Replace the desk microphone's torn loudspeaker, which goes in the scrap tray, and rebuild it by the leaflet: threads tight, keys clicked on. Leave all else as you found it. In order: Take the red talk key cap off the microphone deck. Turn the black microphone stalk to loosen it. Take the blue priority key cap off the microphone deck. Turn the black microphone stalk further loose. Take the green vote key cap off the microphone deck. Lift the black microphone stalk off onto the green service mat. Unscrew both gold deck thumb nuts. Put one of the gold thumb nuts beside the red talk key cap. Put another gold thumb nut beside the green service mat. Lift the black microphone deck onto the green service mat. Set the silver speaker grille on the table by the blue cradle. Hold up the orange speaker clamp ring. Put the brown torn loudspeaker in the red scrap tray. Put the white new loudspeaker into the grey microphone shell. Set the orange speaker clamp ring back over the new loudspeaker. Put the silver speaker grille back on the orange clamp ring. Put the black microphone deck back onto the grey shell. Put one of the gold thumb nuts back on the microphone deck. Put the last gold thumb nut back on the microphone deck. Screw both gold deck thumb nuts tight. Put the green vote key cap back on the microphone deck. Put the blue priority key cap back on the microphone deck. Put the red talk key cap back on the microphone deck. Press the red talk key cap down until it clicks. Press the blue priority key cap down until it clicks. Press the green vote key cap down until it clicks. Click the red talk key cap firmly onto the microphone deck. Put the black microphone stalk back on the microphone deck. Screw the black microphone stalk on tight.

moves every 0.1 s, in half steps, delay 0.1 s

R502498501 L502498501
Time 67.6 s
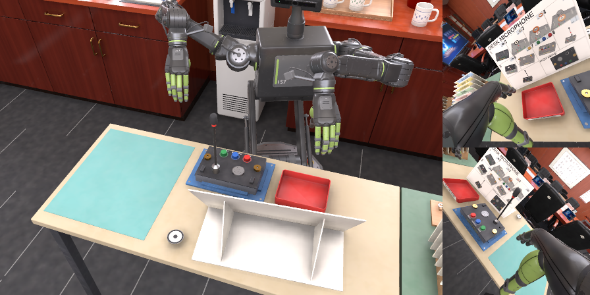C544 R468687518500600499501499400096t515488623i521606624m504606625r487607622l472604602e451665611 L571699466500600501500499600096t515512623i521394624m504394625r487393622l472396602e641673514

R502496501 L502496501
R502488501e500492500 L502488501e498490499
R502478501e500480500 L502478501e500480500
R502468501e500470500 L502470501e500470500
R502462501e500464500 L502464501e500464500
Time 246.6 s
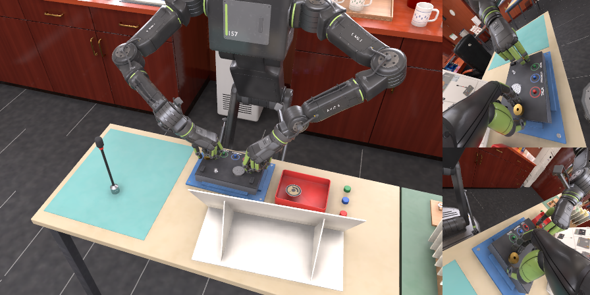C544 R485732481500600500600500508031t515524625i524570625m507570625r490541566l478539559e422670538 L529732468501600501597499525031t515477625i524431626m506430625r490460566l479461560e620651485

R499498502499424502500 L503498499498420499500
R499498502500414500500 L501498498498410499500
R500498500500400500500e584474436 L497496501497400501500
R500498500499390502500 L496496503496390500500
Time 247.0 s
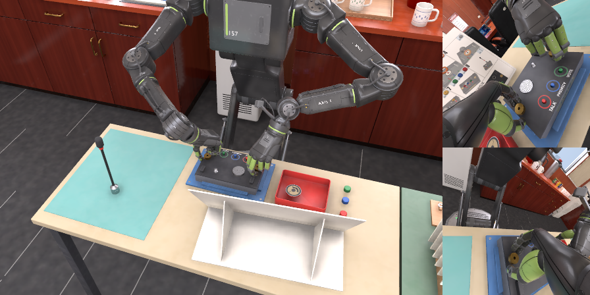C544 R485732481500600500584500554031t515524625i524570625m507570625r490541566l478539559e434669527 L529732468501600502573498569031t515477625i524431626m506430625r490460566l479461560e621667490

R500498500499386502500t500503500i500498500m500498500e588472451 L498498504498386499500t500496500i500503500m500503500e405564486
R501498503501402503500t500506500i500495500m500495500 L497498505499400497500t500494500i500506500m500505500
R499496502499426502500 L497498505499424497500t500494500i500506500m500505500e425534491
R498498504499454502500t500505500i500495500m500495500 L497498505499456497500t500499500i500506500m500505500
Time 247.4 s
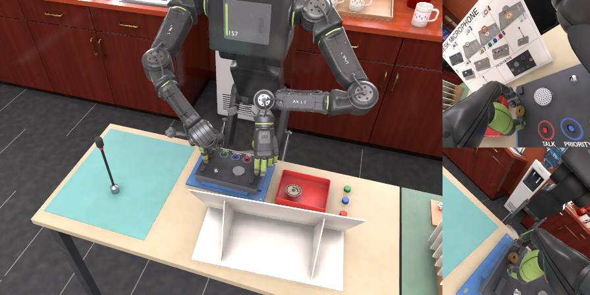C544 R486732481501600500511500599027t515526625i524568625m507568625r490541566l478539559e451663517 L529732468499600501492499600026t515474625i524433626m506432625r490460566l479461560e604680489

Rt500505500i500495500m500495500 L496498503499484497500i500506500m500505500
Rt500500499i500495500m500495500 L497500501501496498500i500506500m500505500
Rt500499500i500495500m499500500 Li500501499m500506499
Rt500506498i499499499m499498498r500500499 L498498504m500506500
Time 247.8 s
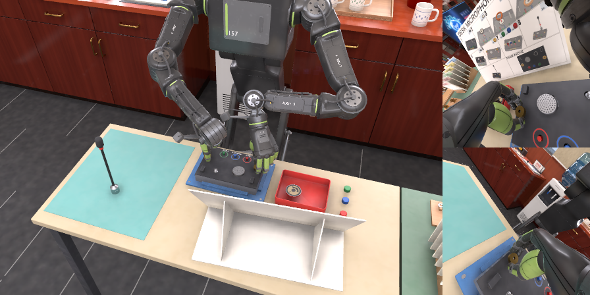C544 R486732481500600500491500600019t515529625i524563626m507564626r490541566l478539559e454662515 L529732468500600500472500596020t514474625i524439626m506439626r490460566l479461560e599682488

Rt500511498i499497499m500496498r500500497l501500498 Lm500505500
Rt501512497i499497498m500495498 L498498504500502500500t501497499i500501500m500499500
R499498502500532500500t501509498r500500497l501501497 L499498502500532500500t501492498i499504499m500501498l500500499
R498500504498576499500r500500497 L498498499500576500500t501488497i499506498m500503497r500500497l500500498
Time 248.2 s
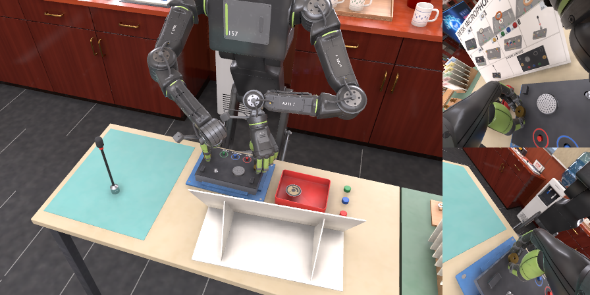C544 R486732481500600500491500600018t515531624i524563625m506564625r490541564l479539558e454662515 L529732468500600500472500596018t514474625i524438625m506443626r490460566l479461560e598682488

R498500504498602499500i499496499l500500498e434514531 L496498498501604498500t501487497i499508498m500505498l501500497
R498498504500612500500t501509498m500494498r500500497l500500498 L496498500501614498500t501487497i499507498r500500497
R496498503501610498500t501511497i499495499l500500498 L497498501502610501500r500500497l501499497e572434507
R496500503501602498500t501512497m500494498r499500497l500501498 L496498503501602503500r500500497
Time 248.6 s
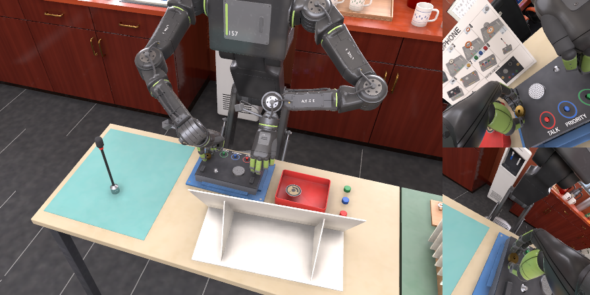C544 R486732481499600500556501583017t515531624i524563625m506564625r491541561l479540555e442665521 L528732467502600501540499591016t515472624i524439625m507443625r490460563l479461557e614672489

R497500505500590500500l500501498e430510555 L496498503502592501500r500500497l500500498
R498498504498576499500r500501497l500501498 L498498504502576501500r500499497l500500498e507444486
R498498504498562499500r500501498l500501498 L498498504501562503500
R498498504498558499500 L498498504499558502500t501489497r500499497l500499498
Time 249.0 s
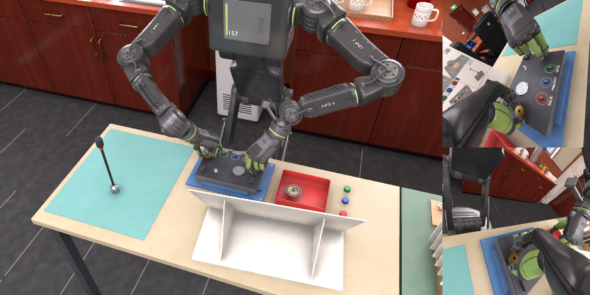C544 R485732481499600500596501528017t514531624i524562625m506564625r490541558l478541553e426668533 L528732467501600501589498545016t514472624i524439626m507443625r490460560l479460554e621659488

R498500504500556500500m500493498r500501499 L498498504500558500500t501492498i499505498m499503498r500499498l500499498
R500500504501556498500 L499498502501558498500
R500498504500556500500e471488528 L499498502500556500500r500499499l500499499
R498500504500558500500 L498498504500558500500t500491498i499507498m500503499r499499499e475508488
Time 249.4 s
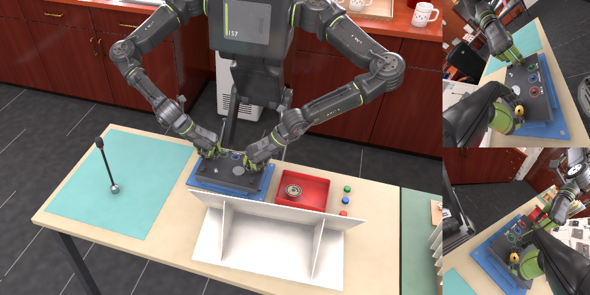C544 R485732481500600500599500485017t514531624i524562625m507564626r490542556l478542551e418668541 L528732467501600501600499503016t515472624i524438625m506443624r490459557l478459552e618653484

R498500504500560500500 L500498504500560500500
R500500504500566500500e489526532 L500498504502568501500t500490498r500499499
R503500504500572500500e504566544 L499498506502574501500t500492498
R501498503500578500500e522592548 L497498505500580500500r500499500
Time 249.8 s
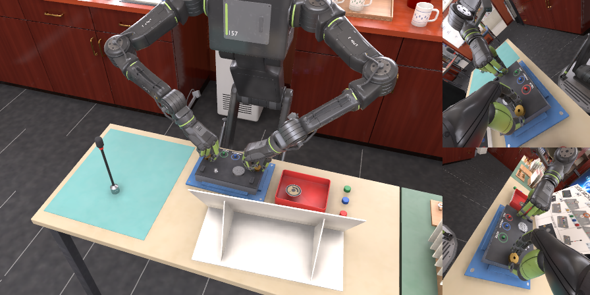C544 R485732482499600500582501442017t514531624i524562625m507564626r490542556l478542551e414668547 L527732468500600501591500458016t515471624i524438625m506443625r490458556l478458551e612656482

R501498503500590500500e547610546 L499498506500590500500
R499498502500604500500t503511497m499492497r499501499 L501498507500602500500t501491498
R500498500500614500500 L502498505498610499500t501489498m500503499e398498476
R500500500501618503500 L502498505498616499500t501488497m500504498
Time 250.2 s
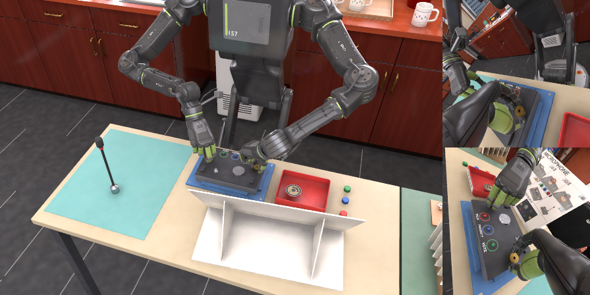C544 R486732482500600501529501404017t514531624i524563625m507564626r490542556l478542551e422689556 L527732468500600501544501410016t514472624i524439625m506443625r490457556l478458551e597659477

R500498500501618503500 L502498505499618497500t501487497
R500498500501618503500t501510497m500495498 L503498504501616498500t501489497e411488496
R502498501501600503500t500505499i500499499m500498499 L503496504501598498500t500495499i499502500m500501500
R501498503501574503500t500501500i500501500m500501500 L503498504498574499500t500501500i500499500m500499500
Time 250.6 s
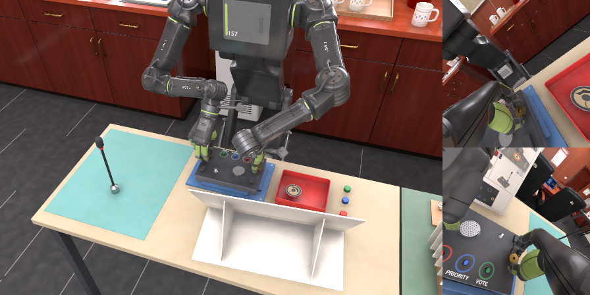C544 R486732482500600501445501417017t515530625i524562625m506562625r489543556l478542551e443702551 L528732469499600501460501408016t514472625i524439625m506444624r490457556l478458551e577657475

R501498503502542501500t501498500i500504500m500503500 L503498504498542499500t500503500i500497500m500497500
R501498503502516501500t501496500i500506501m500505500 L501498503498516499500t500505500i500495500m500495500
Rt501494499i500508500m500507500r500499504l501498502 Lt500506500i500493500m500488501r500501502l500501501
R501500503502498501500i500505500m500505500l501498503 L500498500498496499500t500504500r500502506l501503503
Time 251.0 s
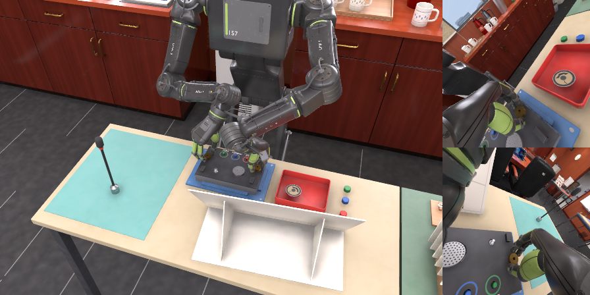C544 R486732482500600501419500441021t515528625i524564625m506565625r489543556l478542551e454704548 L528732469500600501431501428021t515475625i524437625m506442624r490457556l478458551e572655475

R501498503500464500500t500498500m500502500r500498507l501498506 L500498500498464499500t500499500r500501505l501502505
R499498502500420500500 L497498501500422500500r500501503l500501503e533510500
R498498504500394500500r500500504 L497498501500396500500r500500502l500500502
R498498504500386500500r500500502l500500502e389452534 L498498499500386500500r500500502l500500502e575510505
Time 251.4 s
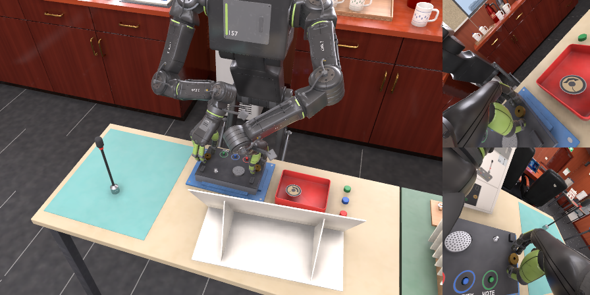C544 R486732482499600501439500421032t515523624i524570625m506570625r490541562l479539557e446703550 L528732469500600501453501412032t515477625i524431625m506431625r490459562l479461556e576657475

R500498504500382500500r500500502l500500502 L501498498499382502500r500500502
R500496504500380500500 L501498498499382502500r500500502e600500514
R501496503499388497500 L503498499500390500500r500500502l501500502
R500496500499400497500r500500501 L503496499499400502500
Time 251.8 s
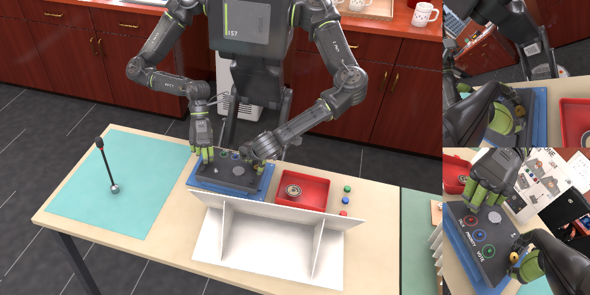C544 R486733482498600501522502402031t515523625i524570625m506570625r490541565l478539559e424691556 L527732468501600501538500407031t515476625i524431625m506430625r490459564l478461557e594658477

R498496499499406497500e468436474 L502498501499406502500r500501501
R500496500499412497500e479432459 L502498501499412502500r500501501l500500501
R500496500499418497500e494438451 L502498501499416502500e552468516
R498496499501424498500 L504498502499424502500
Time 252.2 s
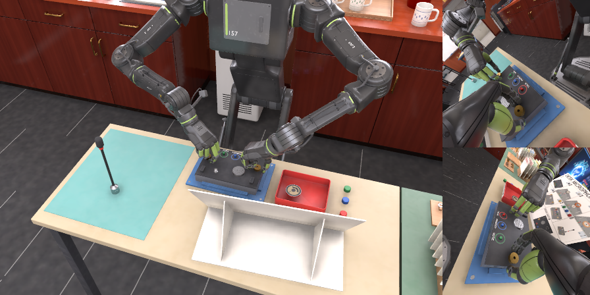C544 R485732482498600500580501440031t515523625i524570625m506570625r490541566l478539559e416677551 L528732468501600501589499455031t515476625i524431625m506430625r490460566l479461559e611656482

R500496500501434498500 L501496503499436502500
R501496503501444498500 L500498504500444500500
R499496502500446500500 L500496504500446500500e515504510
R499498502500444500500 L502498505500444500500e526542524
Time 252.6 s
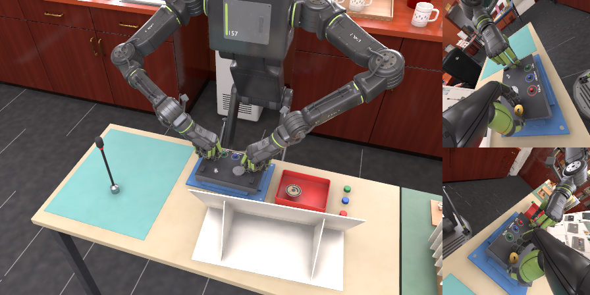C544 R485732481499600500599501486031t515523625i524570625m506570625r490541566l478539559e420673543 L528732468501600501600499504031t515476625i524431625m506430625r490460566l479461560e617649483

R502500501500438500500 L502500505500438500500e527570533
R502498501500430500500 L501498503498430499500e515582534
R499498502499424502500 L500498500498422499500
R499500502499412502500 L500498500497410501500
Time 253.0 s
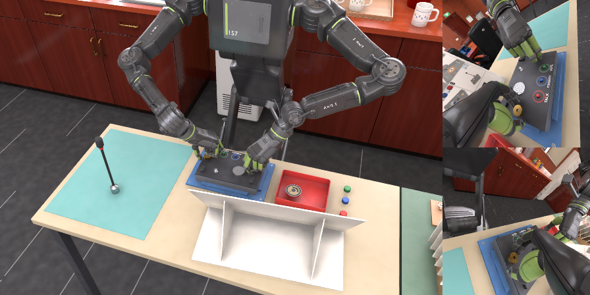C544 R486732481500600500594500533031t515523625i524570625m506570625r490541566l478539559e428672533 L528732469501600502587498549031t515476625i524431625m506430625r490460566l479461560e622662490

R500498500500400500500e583476437 L497496501497398501500
R502498501500392500500 L496498503498390499500
R499498502499386502500t500503500i500498500m500498500 L496498503499386497500t500496500i500503500m500503500e405564486
R498498504501400503500t500506500i500496500m500495500 L497498505499400497500t500494500i500505500m500505500
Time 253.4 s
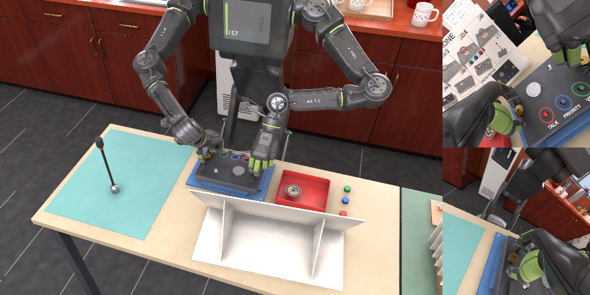C544 R486732481501600500548500588031t515523625i524570625m506570625r490541566l478539559e444668521 L528732468499600501532499595031t515476625i524431625m506430625r490460566l479461560e614676491

R499496502499424502500i500496500m500495500 L497496505499424497500t500494500i500505500m500505500e424536493
R499498502499456502500t500506500i500496500m500495500 L497498505499456497500t500494500i500506500m500505500
R499498502499484502500t500505500i500496500m500495500 L496498503499482497500t500499500i500506500m500505500
Rt500505500i500496501m500499500 L498498504501496498500i500503500m500505500
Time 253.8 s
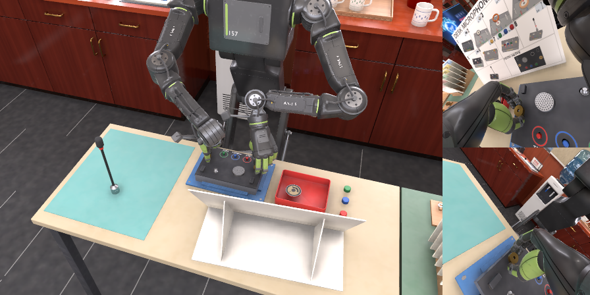C544 R486732481501600500492500600021t515529625i524566625m506565626r490541566l478539559e454665516 L528732468499600501475499597020t514471625i524436626m506436625r490460566l479461560e599684490

Rt500500499i500496500 Li499500499m500506499
R498500504t500505498i499499499m500497498 L498500504t501494499i499504499m500501499
Rt500509497i499497498m500494498r500500498l500500498 Lt502489497i499506498m500502498r500500498l500500498
Rt500510498r500500497l501500497 L498498504500502500500t502487497i499507499m500503498r500500497l501500497
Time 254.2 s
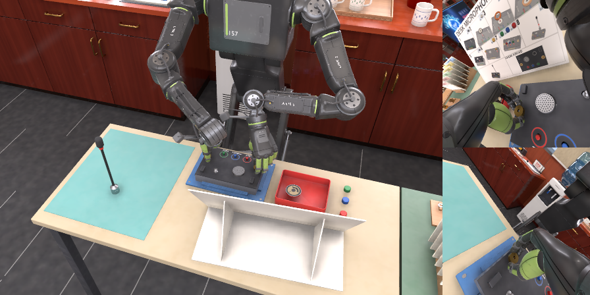C544 R486732481500600500491500600019t516530625i524564626m506565626r490541566l478539559e454665516 L528732468500600501473499596018t514471625i524437625m506439626r490460566l479461560e598684490

R499498502500530500500 L498498504500532500500t501490497
R498498504500574500500r500500497l501501497e464506516 L499498502500574500500r500500497l501499497
R498500504498604499500r500500497 L499500502500602500500t501491498i499507498r500500497
R498500504498614499500t501510497i499497499m500494498l500500498 L499500502500614500500t502490498i499507498l500500498e590432507
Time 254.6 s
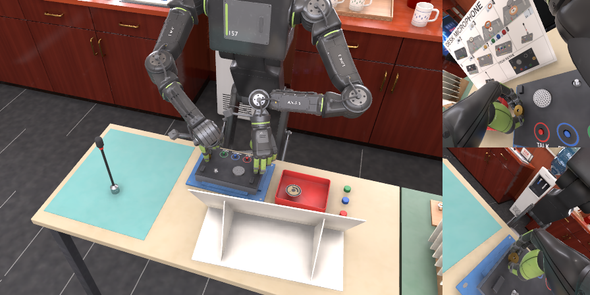C544 R486732481500600500517500598018t515531625i524563625m506564626r490541563l479539556e451666518 L528732468500600501499499600016t514470624i524437626m506439625r490460563l479461556e605681489

R498498504501610498500t501511497i499496499r500501497l500500498 L499498502500612500500t502488497m500504498r500500497l500500498
R498498504501600498500t502512496m499493497l500501498 L500500504502602501500t502487496i499508497m500505498l500500498
R498498504498590499500r500501497l500501498e429516557 L500500504502592501500r500499497l500499498e528440493
R498498504498576499500r500501497l500501498 L500498504502576501500l500499498
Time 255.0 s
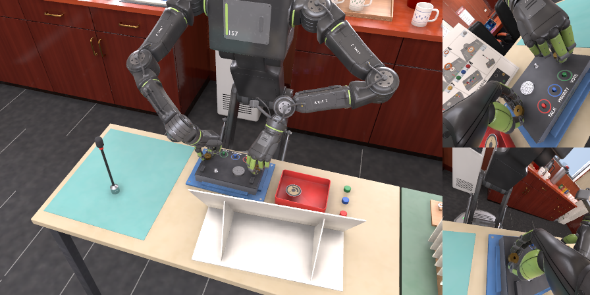C544 R485732481499600501584500555017t515532625i524563625m506564626r490541559l479540553e434671529 L528732468501600501573499569016t514469625i524438626m506439625r490460559l479460554e621667491

R500498504499564497500t501511497 L501498503502564501500i498508498r500499498e493454481
R500498504501560498500t500510497m500494498r500501498l500501499 L501498503502558501500r500499499l500499499
R500498504500560500500t500509497i500497499r500501499 L501498503502558501500
R500498504500558500500t500508498m500495498 L501500503500560500500
